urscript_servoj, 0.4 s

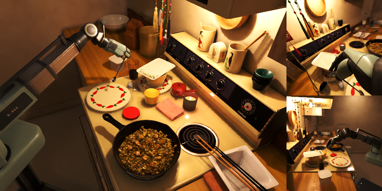R joints -73 108 86 130 -34 -71 105, 355 676 1124, 11 66 -74, 96 -27 -9, 2, tips 15 38 124, 23 56 125, 6 55 125, -10 43 55. Torso joints 577. Camera 782 -243 1676, -26 72 -64, 94 34 0
servoj([-1.2705, 1.8826, 0.086, 0.130, -0.5942, -1.2424, 1.8303])
rq_move(249)
set_thumb([0.015, 0.038, 0.124])
set_index([0.023, 0.056, 0.125])
set_middle([0.006, 0.055, 0.125])
set_ring([-0.010, 0.043, 0.055])
set_torso([0.577])

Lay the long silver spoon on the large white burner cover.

servoj([-1.2900, 1.8389, 0.085, 0.129, -0.5803, -1.3875, 1.5927])
rq_move(255)
set_thumb([0.016, 0.047, 0.121])
set_index([0.023, 0.051, 0.124])
set_middle([0.006, 0.051, 0.123])
set_ring([-0.010, 0.043, 0.056])
